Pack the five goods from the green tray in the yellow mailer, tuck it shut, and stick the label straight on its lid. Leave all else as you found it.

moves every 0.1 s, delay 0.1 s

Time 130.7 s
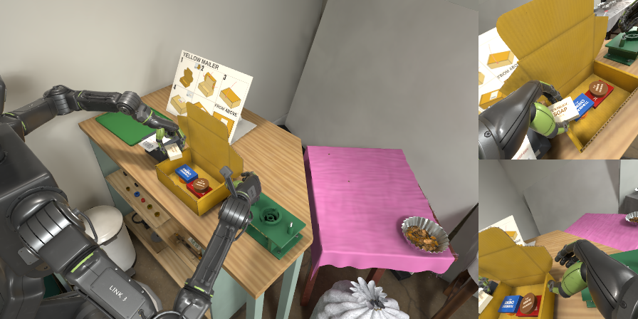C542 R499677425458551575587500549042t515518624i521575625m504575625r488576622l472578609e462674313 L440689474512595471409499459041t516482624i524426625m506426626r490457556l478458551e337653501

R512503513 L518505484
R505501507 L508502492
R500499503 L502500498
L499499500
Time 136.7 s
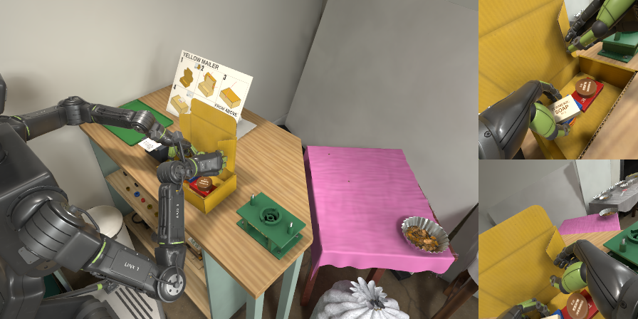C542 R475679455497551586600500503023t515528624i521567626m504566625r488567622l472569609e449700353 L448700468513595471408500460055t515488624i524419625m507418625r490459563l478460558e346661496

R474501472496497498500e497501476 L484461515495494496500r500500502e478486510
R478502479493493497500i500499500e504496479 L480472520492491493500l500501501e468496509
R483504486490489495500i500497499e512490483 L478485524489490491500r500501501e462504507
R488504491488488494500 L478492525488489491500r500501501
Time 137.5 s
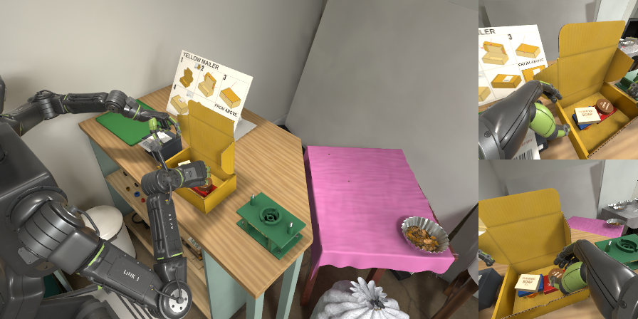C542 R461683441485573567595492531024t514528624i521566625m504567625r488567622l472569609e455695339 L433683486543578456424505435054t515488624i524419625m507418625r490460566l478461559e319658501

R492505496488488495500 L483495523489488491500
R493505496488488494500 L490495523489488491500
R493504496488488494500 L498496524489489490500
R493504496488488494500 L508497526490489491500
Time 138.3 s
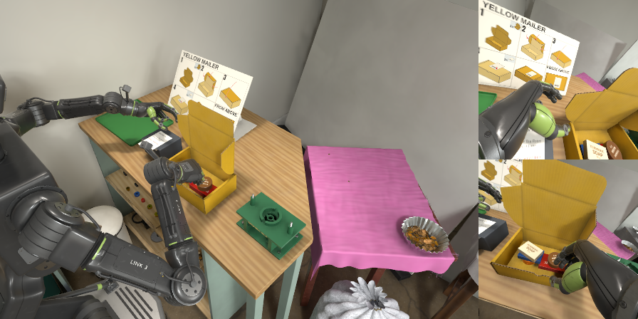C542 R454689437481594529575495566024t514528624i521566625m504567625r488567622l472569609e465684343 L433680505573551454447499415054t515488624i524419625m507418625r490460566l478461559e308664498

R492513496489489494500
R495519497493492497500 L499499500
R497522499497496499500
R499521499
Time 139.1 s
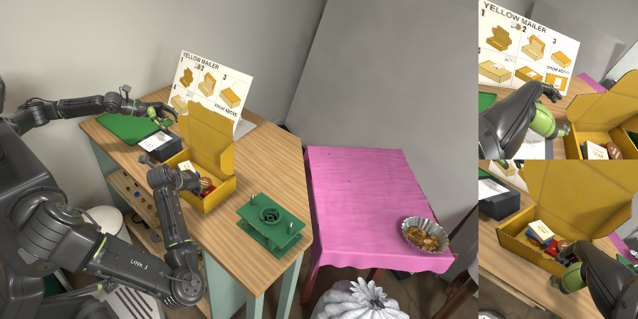C542 R452703435484598513564500576024t514528624i521567625m504567625r488567622l472569609e464685342 L433680505573551455448499415054t515488624i524419625m507418625r490460566l478461559e308664498

hold
Ri500499501
hold
L500499498
L501499498
Ri501499499
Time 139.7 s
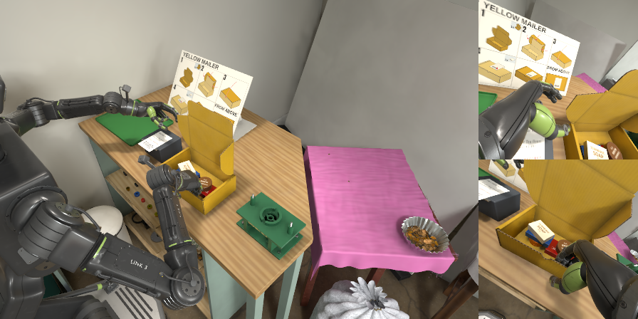C542 R452703435484598513565500576024t514528624i521567626m504567626r488567622l472569609e464685342 L433680505573551455448499415054t515488624i524419625m507418625r490460566l478461559e308664498

Ri501498499
hold
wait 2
R501499499500499500500t501505500i499499500m500495500r500495500l500495500 L501498498500499500500t500495500i499505500m500505500
R503499500500498500500 L504498497500497500500
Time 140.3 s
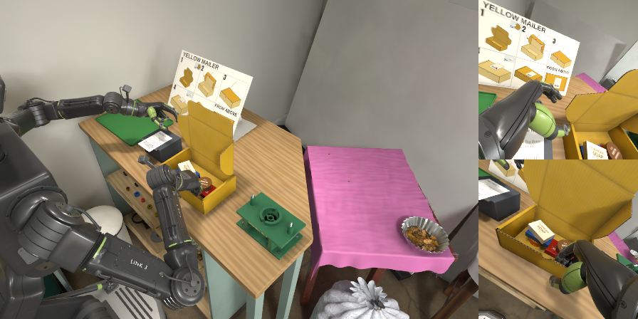C542 R452703435484598513565500576024t514528624i522566626m504567626r488567622l472569609e464685342 L433680505573551455448499415054t515488624i524419625m507418625r490460566l478461559e309664498

R504500500500498500500m500494500r500494500l500494500 L505499497501497500500t500495500i500505500m500505500
R504500499500498500500t500504500m500501499r500494500l501494500 L505499496501498499500t500496500i500502500
R504500499500498500500t500504500r500494500l501494500 L504498495500498500500t500490499i500505499m500505499r500500498l501500498
R504499499500498500500t500504500r500494500l500494500 L504498494500497500500t500498500i500502500m500502500r499500500l501500500
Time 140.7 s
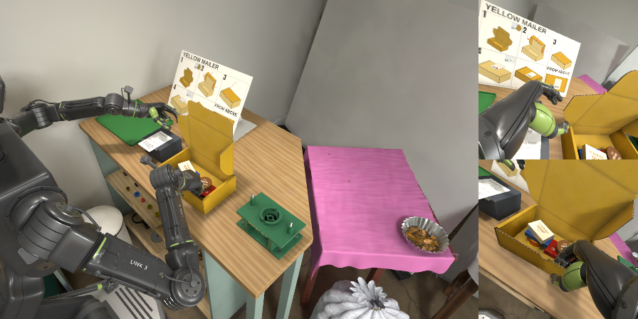C542 R453703435483598513562500578016t515533624i521566626m504562626r488560622l472562609e464685341 L435680504575551458451500413043t515482624i524424626m506424625r490460566l478461559e311666497

R503499499500498500500t500504500r500499499l500494500 L504498494500497500500t500502500i500499500m500499500r500500501l500500501e505502500
R503500500500498500500t500504500l500495500 L503499495500498500500m500498500r500500501
R503500500500498499500t500504500 L502499495500498500500
R503499500500498499500t500504500 L502499496500498500500
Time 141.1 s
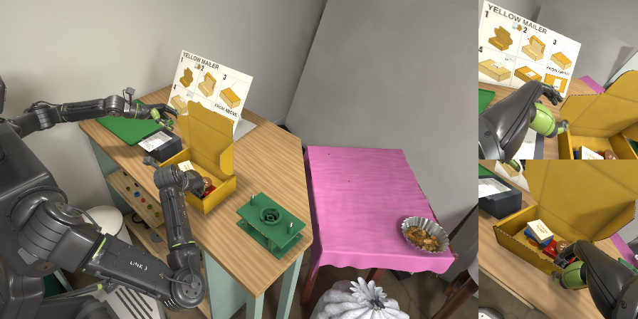C542 R455703435483598512560501580012t515538624i521565626m504565625r488557621l472554610e465684340 L437679502576552460454500411041t515481624i524425625m507425625r490460566l479461560e313668497

Rt500502500i500499500r500503500l500503500 L501499497
R501499499501499500500t500507497i500495499m500499500r500502500l500509500 L500499498
Rt501517493i500490497m500496499r500501500
Rt503526487i499486495m500493498r500497499
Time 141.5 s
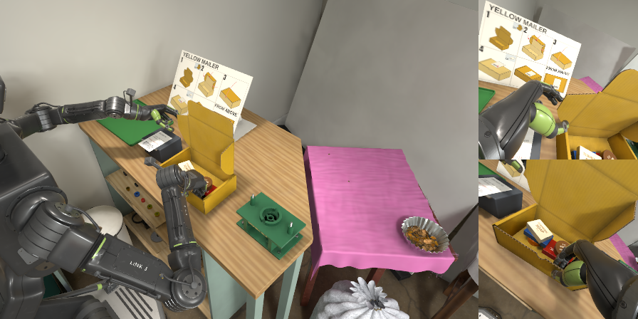C542 R456703436483598512558500582008t516541624i521564625m504565625r488559621l472557609e465683340 L438679501577552462455500410042t515481624i524425625m507425625r490460566l478461560e314669497

Rt503522488i499487495m500494497
Rt503521489i499485495m500495498l500499500
R499499500r501496499
R499501500
R499503499 L499499498
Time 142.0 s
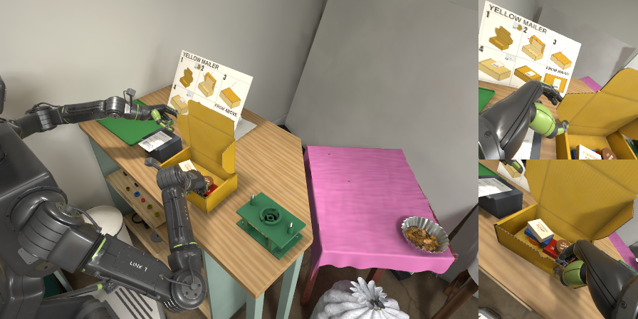C542 R456704436483598512558500582000t515548622i520561625m504560624r487559621l472561609e465683339 L438679501577552462455500410042t515481624i524425625m507425625r490460566l478461560e314669497

R499505499 L498499489
R499507499 L496499479500499500500
R499507499 L491499476500497500500
L487499477500496500500
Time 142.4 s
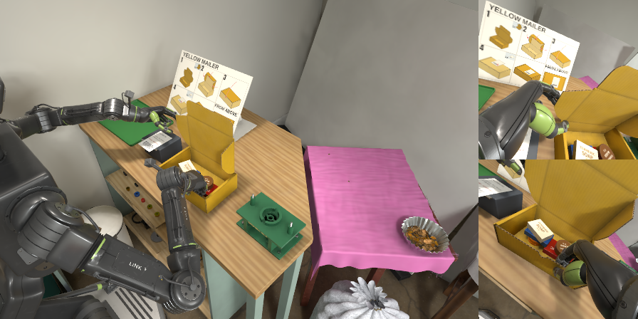C542 R456704436484598513558498582000t516548622i520560625m504560623r488558621l472560609e465684339 L437679496577552462456500410042t515481624i524425625m507424625r490460566l478461560e314671496

L487500476500494500500
L492499474500492500500m500503500
L500499473500491500500
L509499474500490499500i500502500m500504500
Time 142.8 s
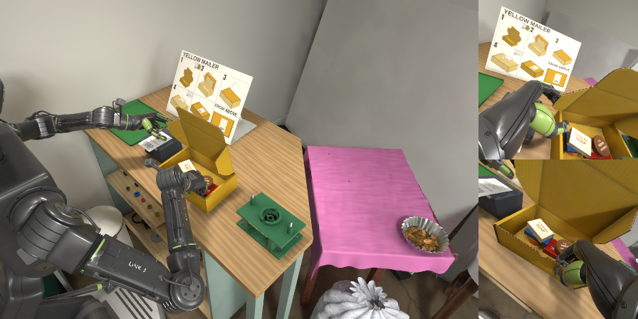C542 R456704436484598513558498582000t516548622i520560625m504560623r488558621l472560609e465684339 L432679486580552470465500406044t515481624i524423625m507422626r490460566l478461560e313676493

L516500477500491499500m500504499e535517489
L521499481500492500500
L525498486500492500500i500504500m500499500
L527499489500492500500i500505499
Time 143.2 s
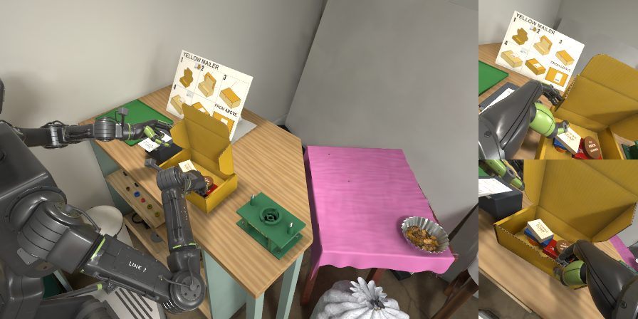C542 R456704436484598513558498582000t516548622i520560625m504560623r488558621l472560609e465684339 L438679478584551482479500402042t515482624i523422626m506426625r490460566l478461560e326684488

L528500493500493500500
L528500496500493500500i501504500
L527500500500493500500e532498490
L526500503500493500500e529495492
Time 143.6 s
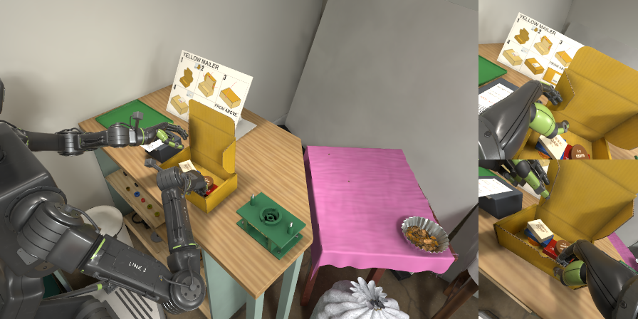C542 R456704436484598513558498582000t516548622i520560625m504560623r488558621l472560609e465684339 L449679475586551492491500400041t515482624i523427625m507425625r490460566l478461560e342687482

L523499507500494500500i500499500
L518499508500495500500i500498500
L510499506500497500500i500497500
Li500496501
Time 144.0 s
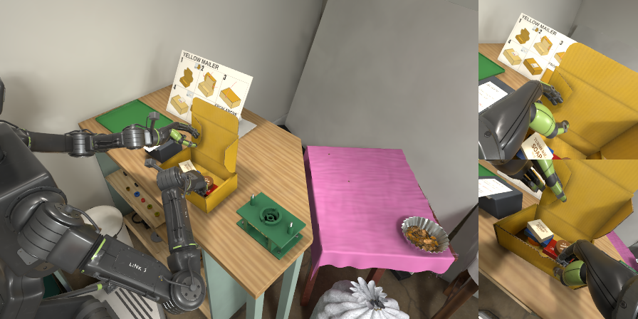C542 R456704436484598514557498582000t516548622i520560625m504560623r488558621l472560609e465684339 L459679478586551500500500400040t515482624i524428625m506425625r490460566l478461560e353686479

Rt502520490i500485494 Li500496501
Li500496501
Li500495500
hold
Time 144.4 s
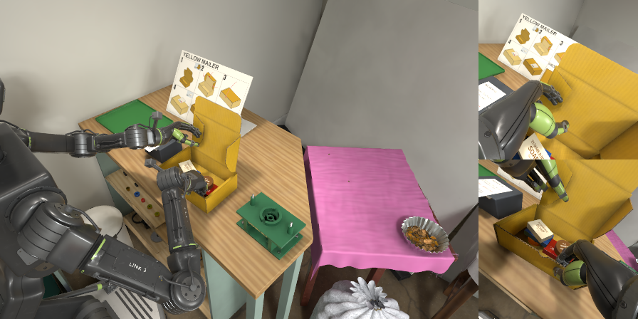C542 R456704436484598514557498582000t516548622i520560624m504560623r488558621l472560609e465684339 L460679478586551501501500400041t515482624i523426625m506425625r490460566l478461560e354685479

L499499501
Li501495501
hold
L498499499
L491499491500503500500
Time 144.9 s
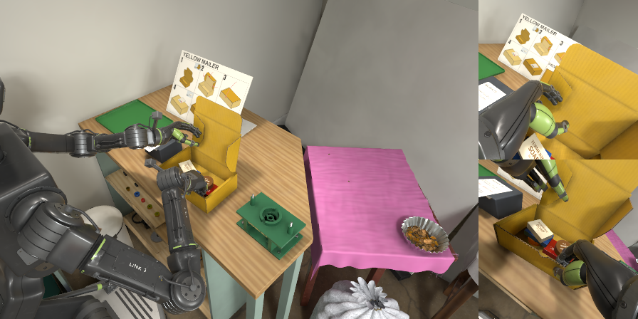C542 R456704436484598514557498582000t516548622i520560624m504560623r488558621l472560609e465684339 L460679478586551501501500400042t515482624i524424626m506425625r490460566l478461560e354685479

L483499482500507500500
L478499477500509500500i500498500e482504505
L476499477500509500500i500500499e480503507
L473500480500511500500e474502509
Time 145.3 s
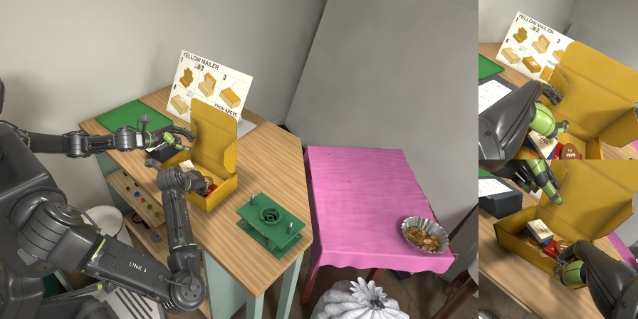C542 R456704436484598514557498582000t516548622i520560624m504560623r488558621l472560609e465684339 L453679470586551493491500400043t515482624i524422626m506425625r490460566l478461560e348687480

L471501485500512500500i500501500
L472500491500512500500i500502500
L475500495500511500500
L484499498500507500500
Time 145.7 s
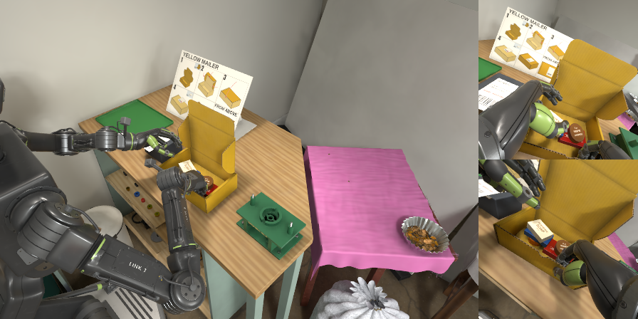C542 R456704436484598514557498582000t516548622i520560624m504560623r488558621l472560609e465684339 L441679464583551478475500403042t515482624i524424625m506425625r490460566l478461560e335688484

Rt501519490m500497499r500496498 L493499499
L498499499500501500500
hold
hold
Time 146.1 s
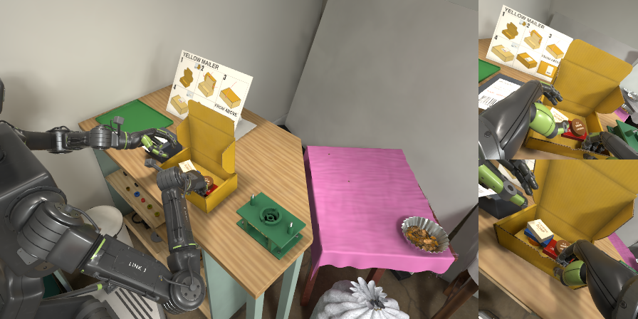C542 R456704436484598514557498582000t515548622i520560624m504560623r488558621l472560609e465684339 L438679464582551475470500404042t515482624i524424625m506425625r490460566l478461560e329687486

R499503498t501514493i500488496r500498499
R499500498t500505498i500496499m500499500r500499500
R499499499t500499500i500501500m500501500r500501500l500501500
Rt500497500i500503500m500503500r500503500l500504500
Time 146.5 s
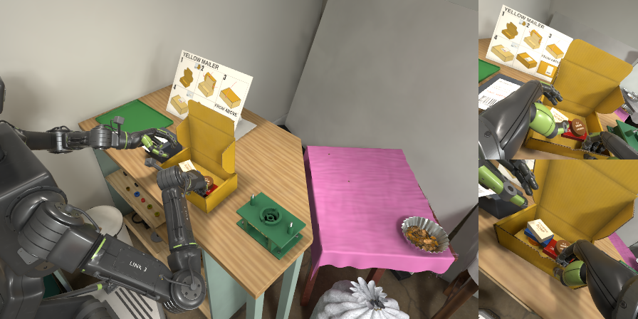C542 R456704436484598513557499582000t515547622i520561625m504560624r487559621l472560609e465683339 L438679464582551475470500404042t515482624i524424625m506425625r490460566l478461560e329687486

R498499498t500495500i500505500m500505500r500504500l500506500 L499499499
Rt500483501i500509500m500509500r500508500l500508500
Rt500484502i501508500m500505501
Rt500488501i501502500m500501501
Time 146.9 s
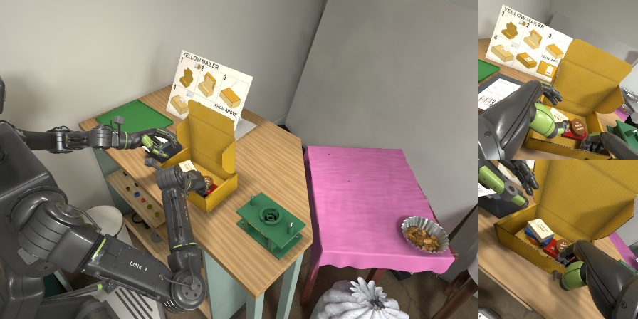C542 R456704435483598512558500582018t515536623i520569625m504568624r487565621l472568610e465683339 L438679464582551475470500405042t515482624i524424625m506425625r490460566l478461560e329687486

R500498500t500494501i501497500r500501501
R500494500e502492501 L499495500e500493502
R499487500e502485500 L499487500e500485502
R499479500500500500500e501480501 L499479499e501480501
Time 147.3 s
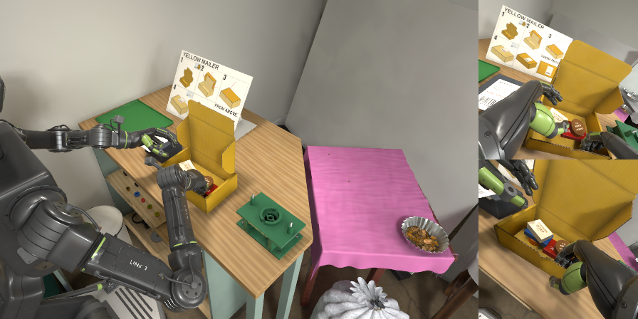C542 R456702436483598512558500582026t515527624i521568625m504567625r487568622l472570609e465682339 L438678464582551475470500404042t515482624i524424625m506425625r490460566l478461560e329686486

R499474500e501478502 L499474499e502478501
R499475499e501478502 L499474500e502478500
R499478499e500479501 L499477500e501479500
R499479500e500480501 L499479499e500480500
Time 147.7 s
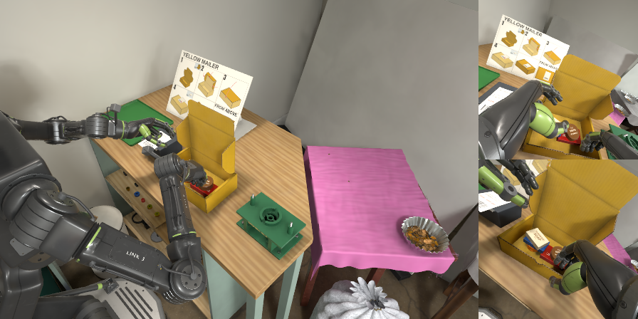C542 R456691436483598512558500582026t515526624i521567625m504567625r487568622l472570609e466673340 L438667464582551475470500405042t515482624i524424625m506425625r490460566l478461560e330676487

R499479500e500480501 L498480499e500480500
R499483499e499482499 L498483500e498482499
R499490499e498487498 L499490500e497487498
Re499494499
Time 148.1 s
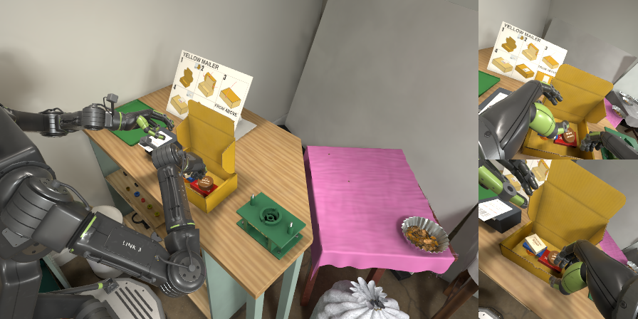C542 R456684436483598512558500582026t515526624i521567625m504567625r487568622l472570609e466664340 L438659464582551475470500404042t515482624i524424625m506425625r490460566l478461560e330668486

hold
hold
L499498499500500500500
Li500501500m500501500
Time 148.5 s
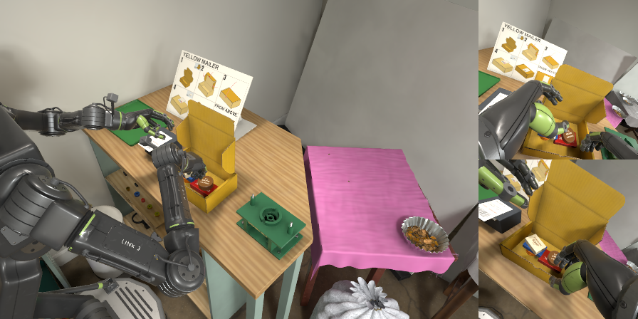C542 R456684435483598512558500582026t515526624i521567625m504567625r487568622l472570609e466663339 L438659464582551475470500404042t515482624i524424625m506425625r490460566l478461560e329667486

R501490504501500499500 L492500503504501500500t500496500i500505500m500505500
R505476512501501498500 L481502507512501501500
R508465518502502497500 L474504510517501502500t500496500i500504500
R509459521503502496500 L472505511518501502500t500494499i499503500m500503499r500500499l501500499
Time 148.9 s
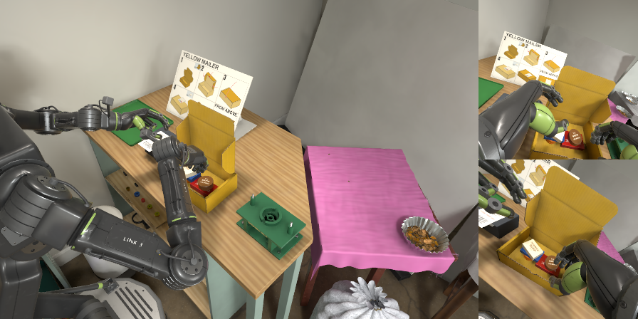C542 R458677439485598514558498581026t515526624i521567625m504567625r487568622l472570609e467662343 L433660466581555480469511405034t515478624i524429625m506429625r490460566l478461560e325666487

R510456522503502495500 L473506510517501501500t500501500i499500500m500501500r500499500l501500500e468491505
R511455522503502495500 L474506510518501501500t500495499i500503499m500503499r500500499l500500499e467489504
R511455521503502496500 L474506510518501501500t500501500i500499500m500499500r500500501l500500501
R511455521503502496500 L475506509518501501500t500501501
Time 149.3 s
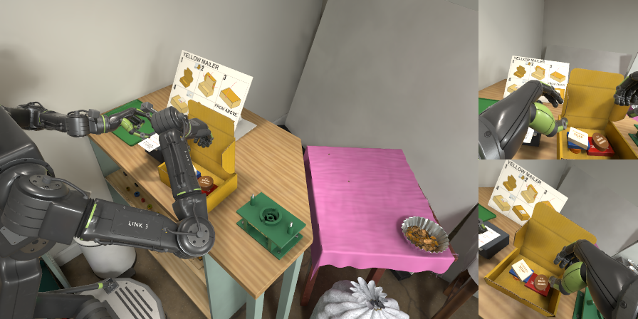C542 R463658449492598518560490579026t515526624i521567625m504567625r487568622l472570609e470655357 L421664472579561495467535412028t515475624i523431625m506432625r490460565l479461559e311662489

R511457522503502495500 L476507509517501502500m500498501
R512459523504502495500 L477508509517501502500
R516468525504502495500 L478509509518501501500
R519482526504502495500 L480510509518501501500
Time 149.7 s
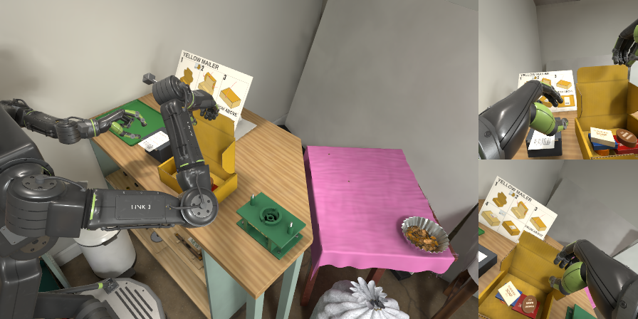C542 R469640460498597523562482577026t515526624i521567625m504567625r487568622l472570609e472645370 L410668477578562510465557425032t515477625i523429625m506430625r490460567l479461560e297658488

R521494526504502496500 L482511509518501501500
R521502524503501496500 L483512508518501502500e481488498
R515509517503501497500 L484513508517501502500
R507516507502501498500 L487514508517501501500
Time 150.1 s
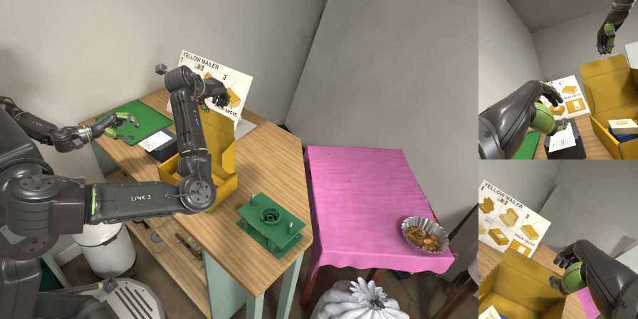C542 R478638472505596527562476575026t515527624i521567625m504567625r487568622l472570609e471641378 L402673482576559526462574444032t515477625i523429625m506430625r490460567l479461560e287653486

R502520500 L491511504513501501500
R500518498 L496503501
R500513498
R500506499
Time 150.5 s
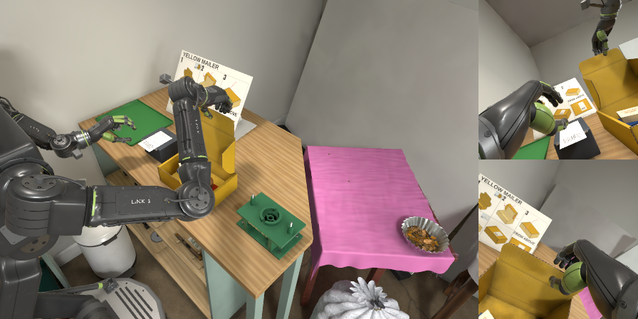C542 R479647473506596528562475574026t515527624i521567625m504567625r487568622l472570609e470646376 L399677484576556533460581456032t515477625i523429625m506430625r490460567l479461560e283651484

R500502499
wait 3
L500499498
hold
R500499498 L500499498
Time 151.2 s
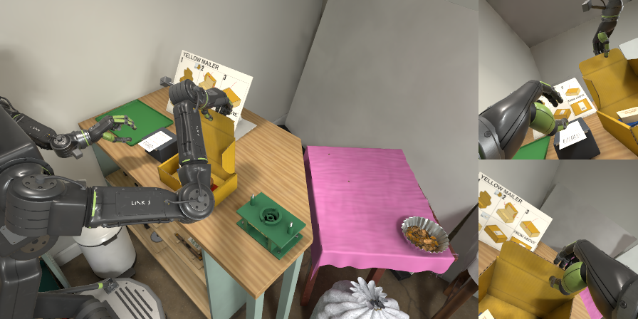C542 R479648473506596528562474574026t515527624i521567625m504567625r487568622l472570609e470647376 L399677484576556533460580456032t515477625i523429625m506430625r490460567l479461560e283651484

L500499498
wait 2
R498498496502500499500t500504500i500497500m500496500r500494500l500495500
R497498494504500497500
R496498494504499496500t500504500i500497500m500496500r500494500l500494500e502503490
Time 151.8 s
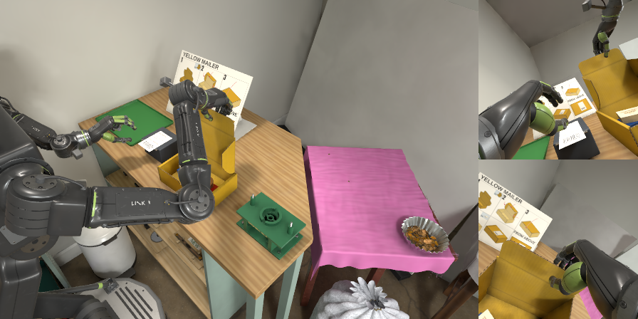C542 R479648472507595529562473574024t515527624i521567625m504566625r487566622l472569610e470647375 L399677484576556533460580456032t515477625i523429625m506430625r490460567l479461560e283651484

R496499494504499497500t500504500i500497500m500496500r500494500l500494500
R496499494504500497500m500496500r500494500l500494500
R496499494504500497500t500504500i500497500m500496500r500494500l501494500
R495499494504499497500t500504500i500497500m500496500r500494500l501494500
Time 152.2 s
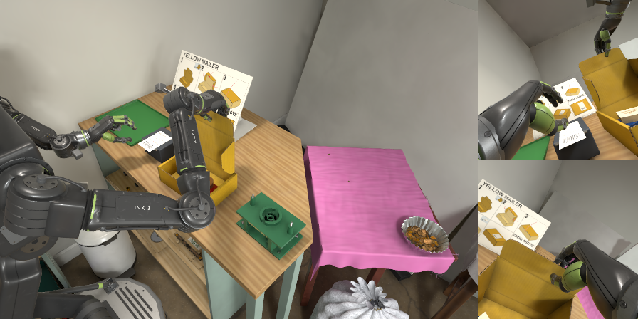C542 R478647470512593535560465572014t515533624i521563625m504561625r487558622l472560610e470649371 L399677484576556533460580456032t515477625i523429625m506430625r490460567l479461560e283651484

R496499493505499496500t499504500i500497500m500496500r500495499l500494500
R495500492508500494500t499504500i500497500m500496500
R492502490511500492500t500499500i500497500m500495500l500499499
R491504488512500490500i500497501
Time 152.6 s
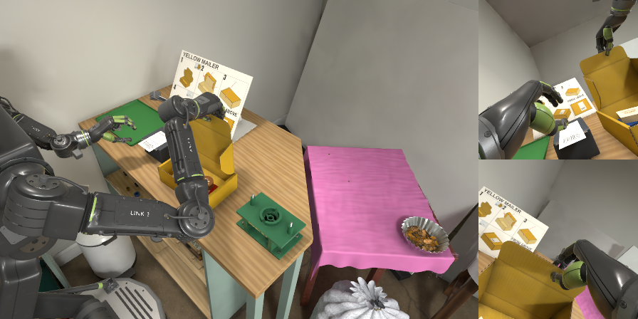C542 R476647468518588543557455569006t515536625i521559625m504556625r487552622l472554610e470653365 L399677484576556533460580456032t515477625i523429625m506430625r490460567l479461560e283651484

R491506488513500489500i500496500m500496500
R492507490514500489500i500495500
R492508491514500490500i500494500e487522477
R493509491514500490500t501512497i499496498m501498499
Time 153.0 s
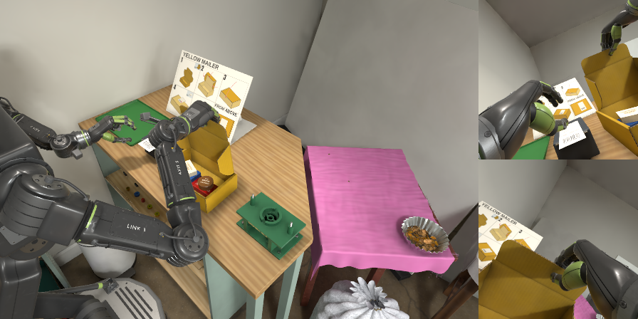C542 R473649464531574559547434558004t515534624i521554625m504551625r487552621l472555609e466663355 L399677484576556533460580456032t515477625i523429625m506430625r490460567l479461560e283651484

R494512492514501489500t502523491i499489494m501495497r501498499
R495516494513501490500t503531486i498483491m501492496r501497499
R497519496512500491500t503528487i499486493m501492495r501496498l501496499
R500521499510500492500t503525489m501491495r501495498l502496499
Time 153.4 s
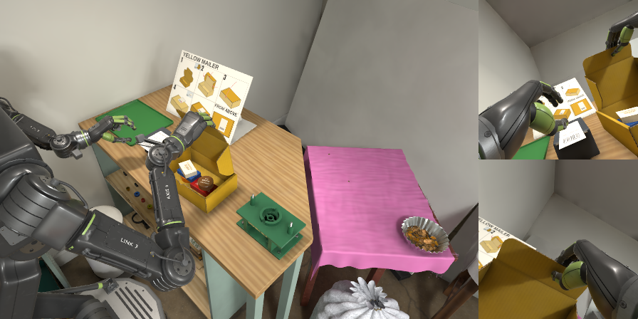C542 R470652461542555573535417542000t515539623i520553625m504551625r488552622l471557610e458673346 L399677483576556533460580456032t515477625i523429625m506430625r490460567l479461560e283652484

R502523502507501495500i501485494m500489494r501494497
R503520503503501498500t502522490e484513499
Re493505500
R502508503500500501500
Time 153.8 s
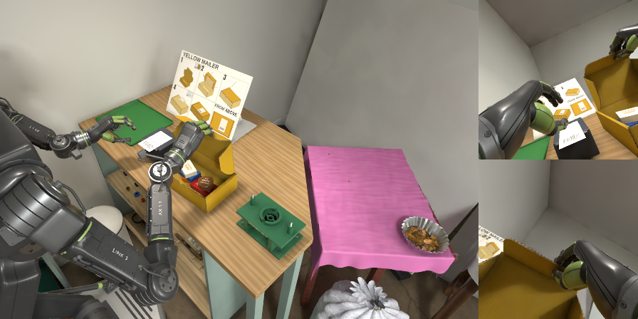C542 R470657461547542578526409533000t516541623i523553625m503553626r488553622l473554609e449681342 L399677483576556533460581456032t515477625i523429625m506430625r490460567l479461560e283652484

hold
R501506501
hold
R501506501499501502500t502518493i498490496m502490495r500495498
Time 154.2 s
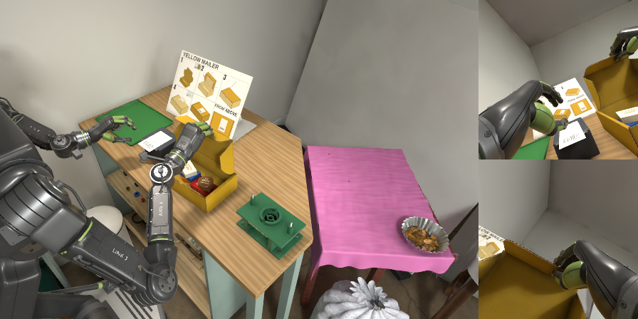C542 R470658461547541578525409532000t515540623i523552625m502553626r488553622l473553609e448681342 L399677483576556533460580456032t515477625i523429625m506430625r490460567l479461560e283652484

R500507500498501503500t501506498i499497499m501497499r500498499
R498510498496500505500t500499500i500501500m500501500r500501500l500501500
R498512498494500505500t500497500i501503500m499503500r500503500l500504500
R499513498494500505500t500496500i501505500m499504500r500504500l500506500
